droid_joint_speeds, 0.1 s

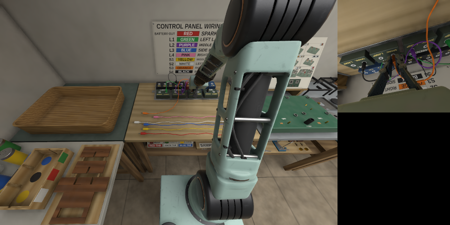R joints -1 22 -7 115 35 8 -36, 626 -35 71, 59 -1 -81, 1 100 0, 12. Torso joints 292. Base. Camera -2 135 564, 65 0 -76, -1 -100 0

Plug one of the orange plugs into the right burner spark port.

[-0.04, 0.01, -0.05, -0.02, -0.02, 0.03, 0.03, 1.00, 0.001, 0.000, 0.000, 0.00]
